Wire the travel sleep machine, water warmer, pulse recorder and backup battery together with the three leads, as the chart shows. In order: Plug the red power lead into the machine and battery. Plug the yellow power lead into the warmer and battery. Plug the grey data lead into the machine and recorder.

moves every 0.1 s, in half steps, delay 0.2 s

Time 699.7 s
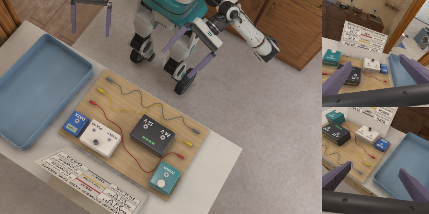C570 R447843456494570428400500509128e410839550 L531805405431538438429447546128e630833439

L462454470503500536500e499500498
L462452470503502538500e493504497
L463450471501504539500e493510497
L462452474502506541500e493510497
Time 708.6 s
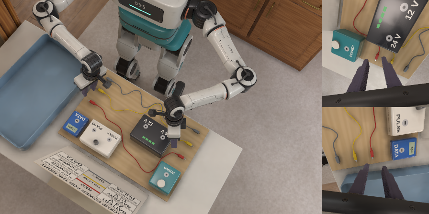C570 R444878406482598499428487432034e407817463 L538876350511596476508523597034e598819398

R502528496520484513500e547494470 L522526482506524472500e480498491
R502530496520484513500e552494470 L521526485507526474500e475508490
R501528497520486513500e553502472 L523526483506526475500e479510492
R502526499518486510500e547508477 L519526486505522478500
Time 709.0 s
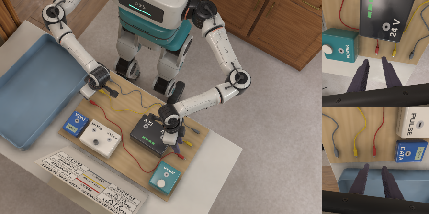C570 R445884406472595513437492423034e417814456 L543882346526594478531514594034e592819396

R502524499515488509500e543510482 L516522488504518481500
R502516499510492508500e534502486 L509516492503514486500
R502510499506494506500e522498491 L508510495502510492500
R502504499e510498496 L503504498
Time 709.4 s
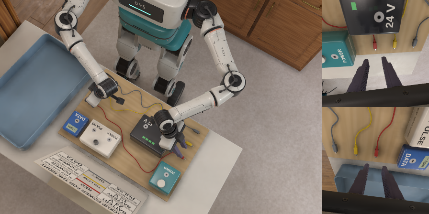C570 R445890405463590523446499416034e428815451 L547887343537590477548503588034e588821394

Re502500499
hold
L500500500
R500502500 L500502500499500498500
R499508498 L500510500498500497500
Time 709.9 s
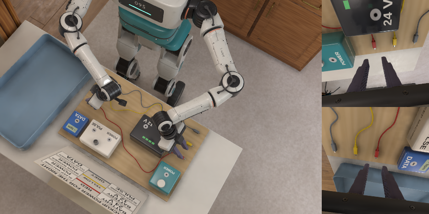C570 R445891405460588524448500415034e431815450 L548889342540588476552500586034e587821394

R499518498 L500520500496500493500
R500530500500502500500 L500536500493500488500
R501540502 L498550501490498485500
R500546500 L498554501493498488500
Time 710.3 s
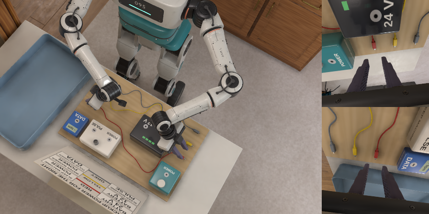C570 R445893405460588524448500415034e432816450 L548891342542587474552500586034e586822394

R499548498 L500552500495500492500
R500542500 L502544499
R500534500 L500534500
R500522500500500500500 L500520500
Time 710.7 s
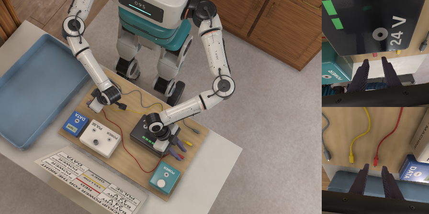C570 R445902405460588525447500415034e433822449 L548902342550581470551500586034e580828393

R500512500 L500510500
hold
hold
R500500500500500500466 L500500500500500500466
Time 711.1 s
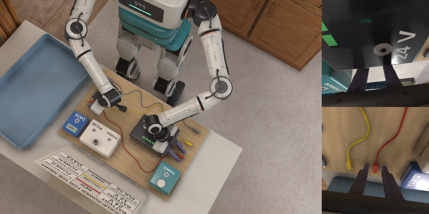C570 R445907405460588525447500415034e435825449 L548907342550581470551500586034e579830393

hold
hold
hold
hold
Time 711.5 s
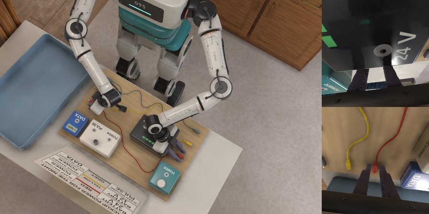C570 R445908405460588525447500415014e435825449 L548907342550581470551500586034e579830393

hold
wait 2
R500494500 L500494500
R500484500499500498500 L498486501501500502500
R501472497495502496500 L498474501503500505500
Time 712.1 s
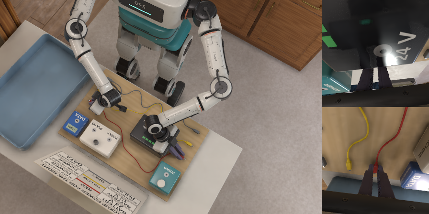C570 R445908405460588525447500415011e435825449 L548907342550581470551500586011e579830393

R502462496493504493500 L498462501504498510500
R504452491487506487500 L497452502508498516500
R506446487482508483500 L496444505511496521500
R507442484477510479500 L494440506513496528500
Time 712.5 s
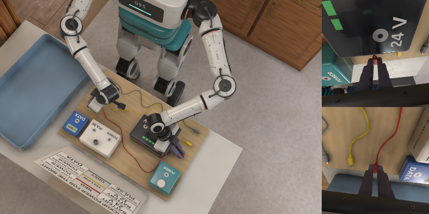C570 R445901404464591522446498416011e431821450 L547901343546584472551501586011e582827393

R508442483473510476500 L492442505513496532500
R509446480473512476500 L489448509515496535500
R512454474473512476500 L487454510517494534500
R517468466472512475500 L486468511516494533500
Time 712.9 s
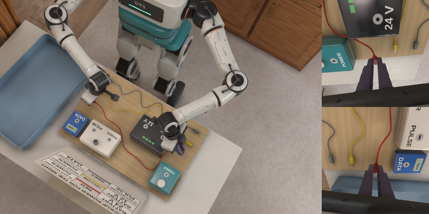C570 R447888401480598506439492421011e418813456 L546888344527594481548504588011e591822395

R519480462472510475500 L482480513514496534500
R521492458472510475500 L482488516514496534500
R523496455471512476500 L480494517516496533500
R525498454471512476500 L478498518516496533500
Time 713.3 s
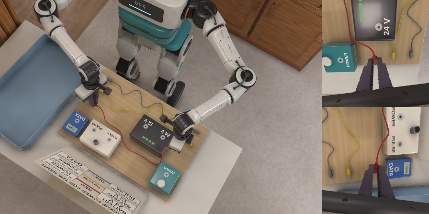C570 R451882393498599486431489429011e408812462 L542881347502600493543505590011e598820398

R524498452471510476500 L478498518515496535500
R524496452472510475500 L480496517515494535500
R522496453472510475500e483524518 L478494518514494534500
R523496455471510476500 L478494518514496534500
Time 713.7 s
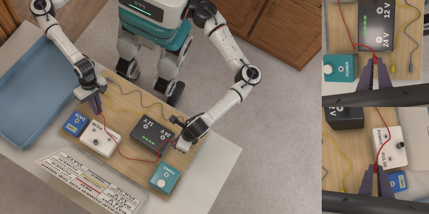C570 R456881383514593465423488438011e403817467 L538881351477597504539505592011e604821402

R523494455471512476500 L478494518514496534500
R523494455471512476500 L480492517515496535500
R521494454471510476500 L480492517515496535500
R522496456471510476500 L482494516516494533500
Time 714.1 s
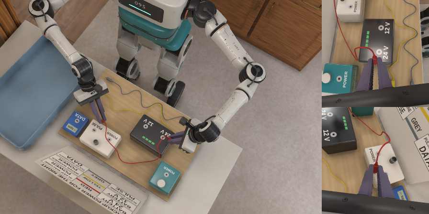C570 R461880373526580445416490447011e400823470 L533879355453587513534504594011e609823406

R520500457471510476500 L482498516516494533500
R518508461473510476500 L483506515513496532500
R515518467476510480500 L487514513511498529500
R513524475482508486500 L489518509508498521500
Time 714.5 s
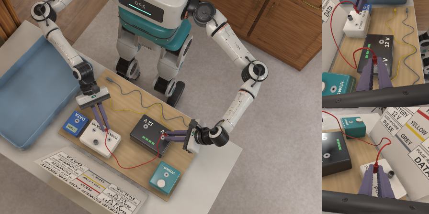C570 R466880363534561428411496455011e400833473 L529878358432571520530502595011e613826409

R508524483486506490500 L493520507507498515500
R504520488 L494518506
R501516494 L497512502
L498506501500500500500
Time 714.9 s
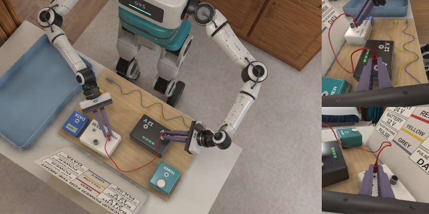C570 R468885358535548420408500460011e403845475 L527882360423559523528500596011e614830411

hold
R500500500
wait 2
R499502498 L502504499
R499506498 L503508498
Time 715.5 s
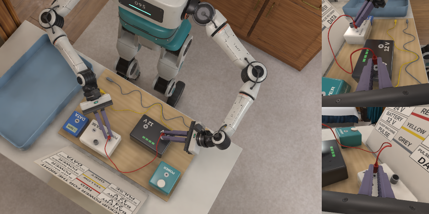C570 R468886358535548419408500460011e404847475 L527884360422559523528500596011e613831411

R499510498 L502514499
R500512500 L499516498
R500516500 L499516498
R500518500 L500518500
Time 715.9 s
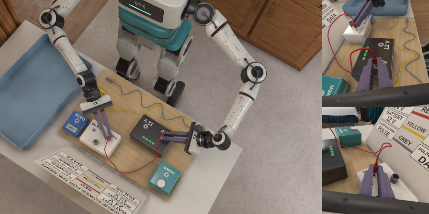C570 R468888357535548419408500460011e404847475 L527886360422559523528500596011e613831410

R500522500 L500522500
R500530500 L500528500
R502532499 L500532500
R502534499504500500500 L500532500
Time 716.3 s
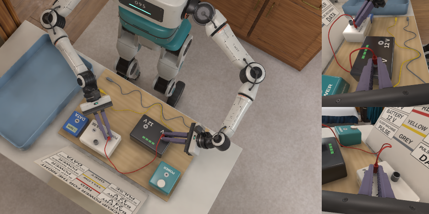C570 R468889357535546419408499460011e405849476 L527888360422558523528501596011e612833410

L500526500
R502524499
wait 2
R502518499e499492494 L500518500
R502510499e496488493 L500510500e503492498
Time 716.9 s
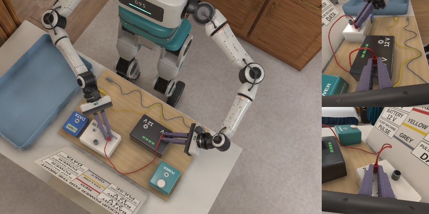C570 R468891357536545418408500460011e406851476 L527889360421557523528501596011e612834410

R502504499 L500504500e503488498
R502498499 L500498500
R502496499 L500496500
hold
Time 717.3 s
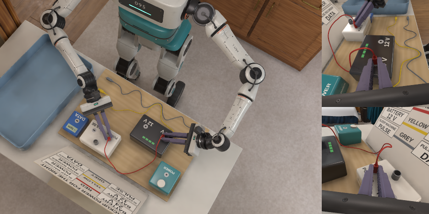C570 R468891357535547419408500460011e405849475 L527889360422558523528500596011e612833410

hold
R500498500 L500498500
R500498500499500498513 L500498500501500502513
hold
hold
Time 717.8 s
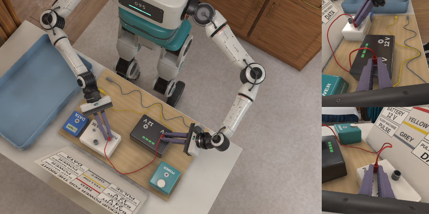C570 R468891357535548420408500460011e405849475 L527889360423559523528500596011e612832410

hold
R500500500
hold
hold
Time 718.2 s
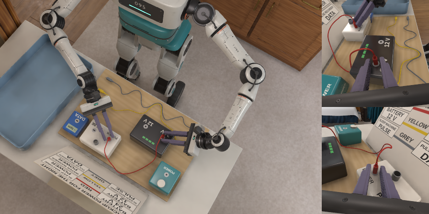C570 R468890357536547419408500460024e405849475 L527889360422558523528500596024e612832410

R499500506 L506498499
R496494512 L512494497
R489488521 L520484494
R487482532501500502500 L525478491499498498500
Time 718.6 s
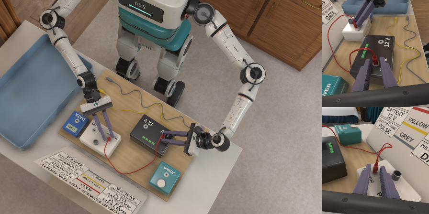C570 R468891358536547419408501460024e405849476 L527889360422558523528500596024e612832410

R485472540504502502500 L529470486498494497500
R485462547507502503500 L531466485500490496500
R486454556512504504500 L524462482500486493500
R488450564515506505510e467454518 L516458476501480490510
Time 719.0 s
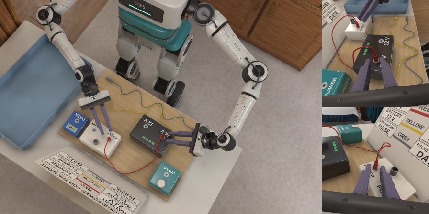C570 R466888363535548420408500460024e400848480 L532885358422559522527500596024e615830411

R491448569518508505500e469450515 L508456471501476487500
R493448575520508506500 L503454470500476486500
R493448580521508508500 L499454468500474486500
R494450584521508508500 L497452464499474487500
